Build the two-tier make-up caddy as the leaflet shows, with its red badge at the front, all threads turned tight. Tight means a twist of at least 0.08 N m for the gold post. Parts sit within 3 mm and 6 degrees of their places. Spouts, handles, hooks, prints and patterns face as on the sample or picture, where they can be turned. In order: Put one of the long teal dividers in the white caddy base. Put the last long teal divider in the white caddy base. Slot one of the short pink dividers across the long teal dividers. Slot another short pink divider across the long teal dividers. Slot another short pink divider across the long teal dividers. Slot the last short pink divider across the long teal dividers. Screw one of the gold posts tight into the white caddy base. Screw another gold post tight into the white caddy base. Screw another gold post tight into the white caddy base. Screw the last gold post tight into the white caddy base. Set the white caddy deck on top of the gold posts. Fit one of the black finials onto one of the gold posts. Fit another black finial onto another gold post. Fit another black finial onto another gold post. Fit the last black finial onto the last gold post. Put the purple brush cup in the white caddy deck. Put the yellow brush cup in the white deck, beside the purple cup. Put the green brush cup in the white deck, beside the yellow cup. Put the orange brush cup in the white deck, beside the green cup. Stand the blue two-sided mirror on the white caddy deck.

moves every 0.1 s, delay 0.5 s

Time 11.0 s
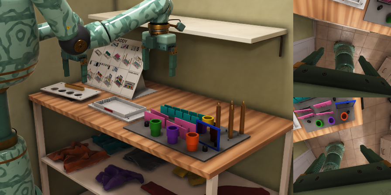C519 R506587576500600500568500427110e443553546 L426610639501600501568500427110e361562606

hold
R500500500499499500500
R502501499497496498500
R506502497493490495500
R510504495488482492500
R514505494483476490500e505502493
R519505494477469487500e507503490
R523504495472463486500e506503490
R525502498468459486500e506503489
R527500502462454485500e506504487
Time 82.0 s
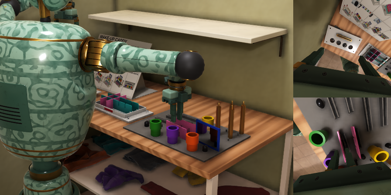C519 R525649622500600500581500559020e528575552 L397590766500600500588500452110e343549720

R500506499
R500501500501500500500
hold
R500500500500500500480
hold
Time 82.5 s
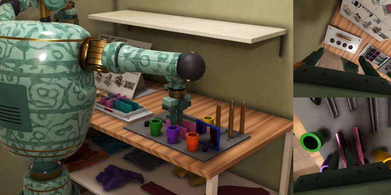C519 R525658622500600500580500559020e529577555 L397590766500600500588500452110e343549720

hold
R499499499
hold
hold
hold
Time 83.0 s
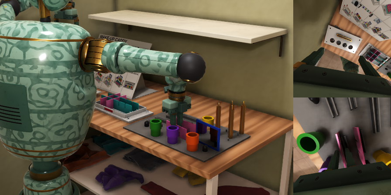C519 R525659622500600501581500559019e529578555 L397590766500600500588500452110e343549720

R500491500
R500482501500501499500
R496480506500504499500
R492482512500507500500
R486486523500511501500
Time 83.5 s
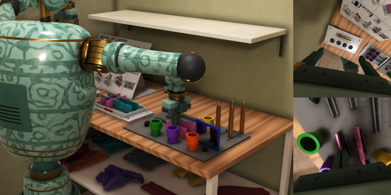C519 R524659622500600501581500559003e529578555 L397590766500600500588500452110e343549720

R481490532500515501500
R479492535500517500500
R478493535501518500500
R476494534501518500500e508508541
R476494533500518500500e507504542
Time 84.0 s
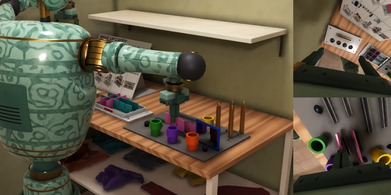C519 R522651626500600501585499553003e529577555 L397590766500600500588500452110e343549720

R476494531500518500500
R476495530500518500500
R475494530501518500500
R474493530501519500500
R474493528500518501500
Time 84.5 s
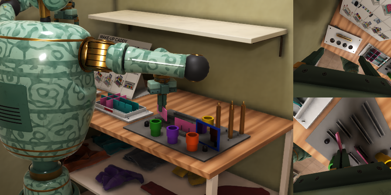C519 R510647645500600501597500522003e535583576 L397590766500600500588500452110e343549720

R474493528500518501500
R474494528500518500500
R474494528500518500500
R474495527501519500500
R474497527501518500500
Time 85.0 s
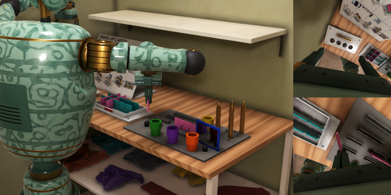C519 R497644662500600501599500488003e536585599 L397590766500600500588500452110e343549720

R474499528500518501500
R474501528500518501500
R476504526501516500500
R479506523501514500500
R485506517501511500500
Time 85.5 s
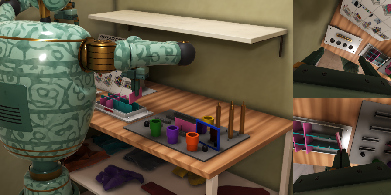C519 R483641678500600500589500454003e530582621 L397590766500600500588500452110e343549720

R490505510501507500500
R495503504500503501500
R499501501500501501500
hold
hold
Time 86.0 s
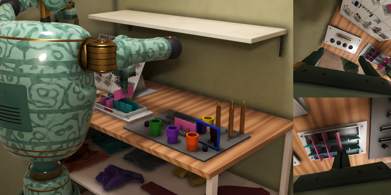C519 R470643693500600500571500430003e519580638 L397590766500600500588500452110e343549720

hold
R500501500500500499500
R500504500
R500505500e499507500
R501505500
R500505500501501500500
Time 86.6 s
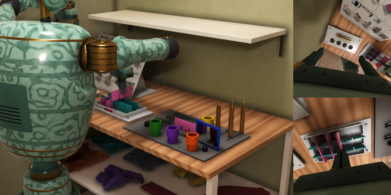C519 R468644695499600500568501426003e517581641 L397590766500600500588500452110e343549720

R500504499
R500504499
R500505500
R499505500
R500505499
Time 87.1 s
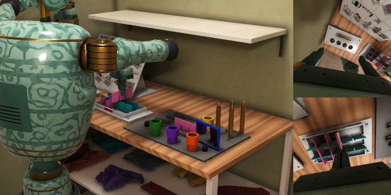C519 R469646695500600500568500426003e516583641 L397590766500600500588500452110e343549720

R500504499
R500504500
R500505500
R499505499
R499505499
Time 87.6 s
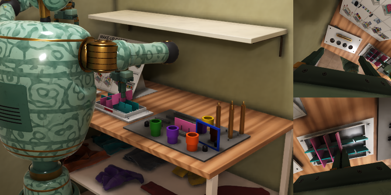C519 R469649695500600501567501426003e516585641 L397590766500600500588500452110e343549720

R500505499
R500505500
R500504500
R500504499
R500505499
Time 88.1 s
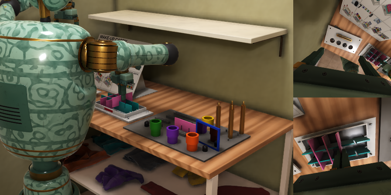C519 R469652695500600501567501426003e516587641 L397590766500600500588500452110e343549720

R500505499
R500505500
R500505500
R500504500
hold
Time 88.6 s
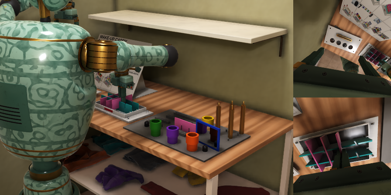C519 R469655695500600501567501426003e515589641 L397590766500600500588500452110e343549720

hold
R500500500500500500512
hold
hold
hold
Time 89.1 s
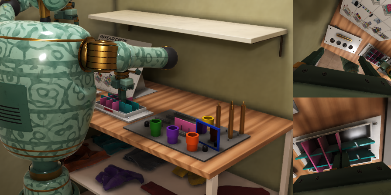C519 R469658695500600501567501426003e515591641 L397590766500600500588500452110e343549720

hold
hold
hold
hold
hold
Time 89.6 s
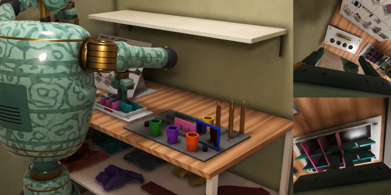C519 R469658695500600501567501426015e515591641 L397590766500600500588500452110e343549720

hold
hold
R500498499
R500491499
R500483499
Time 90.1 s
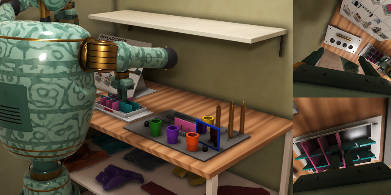C519 R469658695500600501567501426015e515591641 L397590766500600500588500452110e343549720

R503478497500497500500
R508479492500494500505
R518483484500489500500
R527489475500483500500
R533494469500478500500
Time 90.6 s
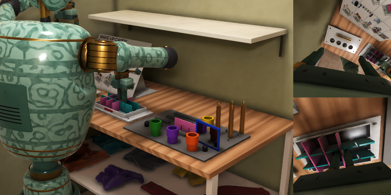C519 R469657695500600501567501426015e515590641 L397590766500600500588500452110e343549720

R536498466499476500500
R538500465499475500500
R538501464499475499500
R537502464499475499500
R538502464500475500500
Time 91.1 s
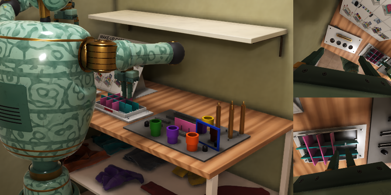C519 R476647688500600501579501438020e523584633 L397590766500600500588500452110e343549720

R538502465500475500500
R537501465499475500500
R536501464499475499500
R537501464500475499500
R536501465500475500500
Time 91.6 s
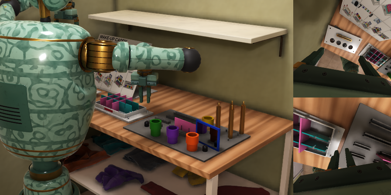C519 R496647669500600501598500481020e534585607 L397590766500600500588500452110e343549720

R536501465499475500500
R533501468500477499500
R528501471500480499500
R521500478500484500500
R514500486500489500500
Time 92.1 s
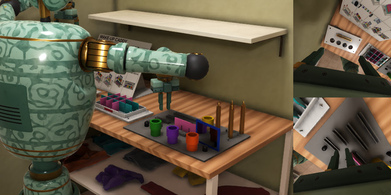C519 R517648649500600501596500528020e536584579 L397590766500600500588500452110e343549720

R507500493
hold
hold
hold
R500505500
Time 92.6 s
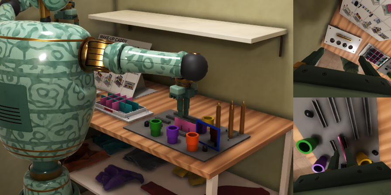C519 R533649633499600501577500564020e532579561 L397590766500600500588500452110e343549720

R500512500499500499500
R500517500
R500519500500500500500
R499517499
R499512500
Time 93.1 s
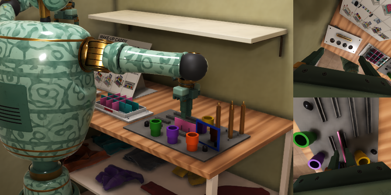C519 R535649631500600501574499567020e531578560 L397590766500600500588500452110e343549720

hold
R500501500
hold
R500500499500500500480
hold
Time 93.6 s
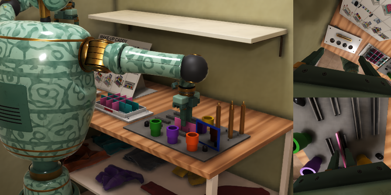C519 R535658631500600500574500567020e532581562 L397590766500600500588500452110e343549720

hold
hold
hold
hold
R500491500
R499482500
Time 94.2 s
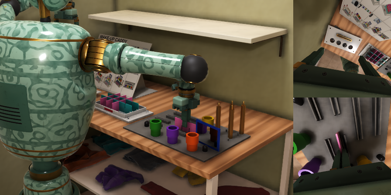C519 R535659631500600500574500567003e532581562 L397590766500600500588500452110e343549720

R494480504500496500500
R488482510500491500500
R480485520500484500500
R471489528500478500500
R465491532500474500500
R463492534500473501500
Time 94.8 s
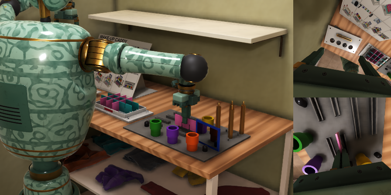C519 R535654631500600501574499567003e532580561 L397590766500600500588500452110e343549720

R462493534500472501500
R463493534500472500500e502508547
R463492534500472500500e500504547
R462491534500472501500
R463491532501472501500
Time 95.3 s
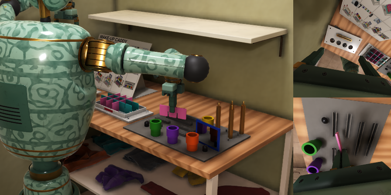C519 R521647645501600500543500590003e535583572 L397590766500600500588500452110e343549720

R463491532501472500500
R462494533501473500500
R462497533500473500500
R466501531500475500500
R471505527501478500500
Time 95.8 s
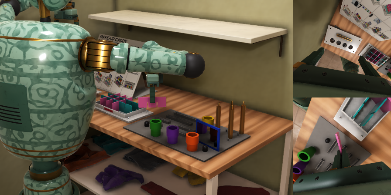C519 R500643664500600499490501600003e535587598 L397590766500600500588500452110e343549720

R479507519501484501500
R487506512501490501500
R494504505501496500500
hold
R500500500500500500500
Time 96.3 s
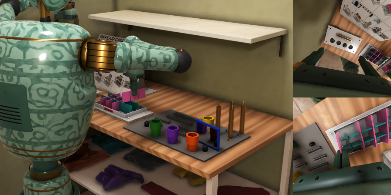C519 R481642682501600499443501582003e527590624 L397590766500600500588500452110e343549720

hold
hold
hold
R500501499
R500504499
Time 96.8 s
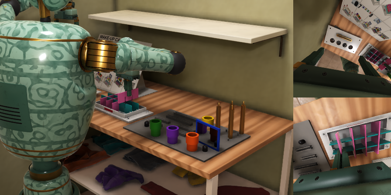C519 R476644687500600500433500574003e522593631 L397590766500600500588500452110e343549720

R500505499
R500505500500499500500
R500505499
R499504499
R500504499
R500505500
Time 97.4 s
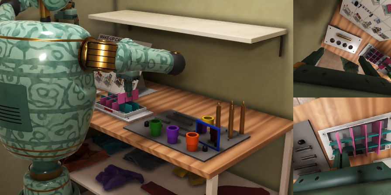C519 R476646687500600500433500574003e522594631 L397590766500600500588500452110e343549720

R500505500
R499505499
R499504499
R500504500
R500505500
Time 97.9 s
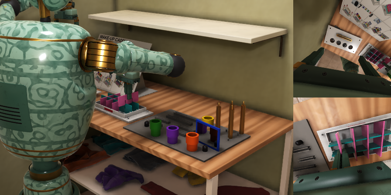C519 R476648687500600500432500573003e521596631 L397590766500600500588500452110e343549720

R500505499
R500504499
R500505499
R500505500
R500505500
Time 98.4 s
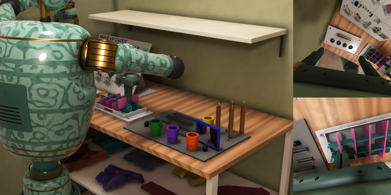C519 R476651687500600500432500573003e521598631 L397590766500600500588500452110e343549720

R500504500
R499504499
R499505499
R500505499
R500505500
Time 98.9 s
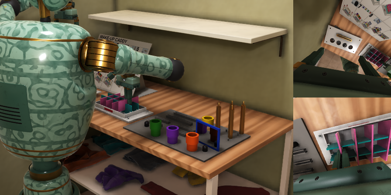C519 R476654687500600500432500573003e520600630 L397590766500600500588500452110e343549720

R500504500
hold
hold
R500501499499500500512
hold
